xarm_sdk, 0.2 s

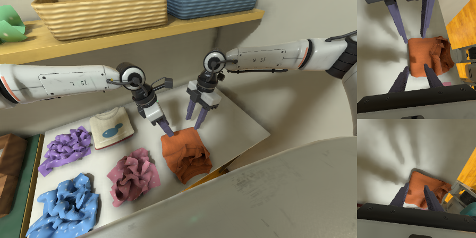R 415 -192 887, -9 22 -97, -98 -22 4, 52. L 417 -79 888, -11 -29 -95, -99 -5 13, 52. Base. Head -20 52. Camera 141 -26 1311, 58 -21 -79, -34 -94 0
right.set_servo_cartesian([414.8, -192.2, 887.1, 177.6, 13.5, -78.1])
right.set_gripper_position(345)
left.set_servo_cartesian([417.1, -78.9, 888.5, 172.0, -16.6, -84.9])
left.set_gripper_position(345)
base.move(0.0, 0.0, 0.0)
head.move(-19.9, 52.1)

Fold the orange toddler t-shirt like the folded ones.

right.set_servo_cartesian([415.9, -187.3, 883.0, 174.4, 14.0, -86.4])
left.set_servo_cartesian([419.8, -81.1, 884.5, 171.7, -15.9, -87.3])
base.move(-0.1, 0.0, 0.0)
